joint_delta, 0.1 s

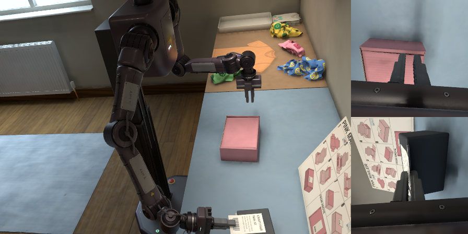R joints -14 49 -38 46 48 43 -13, 386 -531 79, 96 18 -21, -20 -4 -98, 4. L joints 1 3 -21 103 18 -102 -89, 438 125 159, 2 -1 -100, 100 -5 2, 13. Torso joints 856. Base. Camera 488 -1231 1022, -25 79 -56, 97 20 -16

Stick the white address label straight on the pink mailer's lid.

R501499501498500502500496 L503501499498499500501500 B500500500
